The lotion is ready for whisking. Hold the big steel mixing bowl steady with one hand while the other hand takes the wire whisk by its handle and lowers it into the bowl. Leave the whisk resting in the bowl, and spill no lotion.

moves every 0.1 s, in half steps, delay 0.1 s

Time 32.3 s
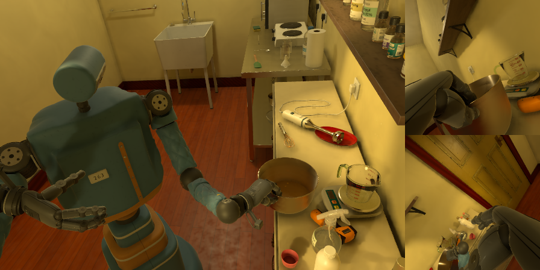C536 R419619366575520563555535424096t517487622i529606624m506607625r482607621e328667352 L538698421552579532451558436000t517457622i525442625m506445624r486457556e463698456

L486496475e509486485
L491496485e509488489
L495494492
hold
hold
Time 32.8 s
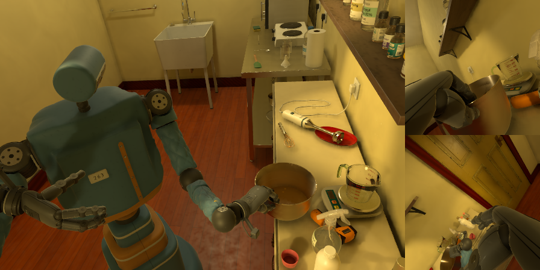C536 R419619366575519563555535424096t517487622i529606624m506607625r482607621e328667352 L535698415552579532451559436000t517457622i524442625m506445624r486457556e464695452

hold
Rt500502501i500498501m500497500r500497500 Lt502479490i499516494m500513493
Rt500508502i499492501m500492500r501492500 Lt501493497i500505498m500504498
Rt500511501i499489501m500488500r501488500 Lt500501500i500499500m500499500
Rt500510501i499489500m500488500r501489500 Lt500501500i500499500
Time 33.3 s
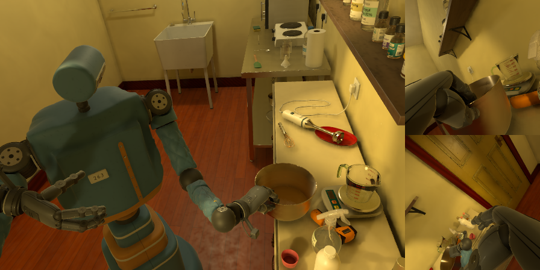C536 R419619366575519563555535424093t517492623i528600625m506602625r483601621e327667352 L535697415552579531451558436000t517458622i525441625m506445625r486457556e464695452

Rt500512500i499489500m500488500r501488500 Lt500501500i500498500m500498500
Rt500512500i499488500m500488500r501488500 Lt500501500i500498500m500498500
Rt500512500i499488500m500488500r501488500 Lt500505500i501495500m500494500r500501502
Rt500501500i500499500m500499500r501494500 Lt500514500i501491500m500489500r500501505
Rt500511500i500495500m500497500r500495500 Lt500522500i501487500m500485500r500501505
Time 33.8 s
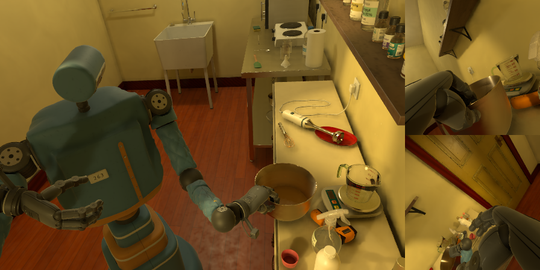C536 R419619366575519563555535424057t517509624i527582625m506583625r484583621e328667352 L535697415553579532451559436008t517463623i525437625m506440625r486457557e464695452

Rt500501500i500498500m500498500r500498500 Lt500520501i501486500m500484500r500501505
Rt500503500i500495500m500495500r500498500 Lr500501505
Rt500505500i500496500r500499500 Lt500505500r500501504
Rt501522497i499488499m500494499 Li500499499r500501504
Rt500502500i500498500m500499500 Lm500499500
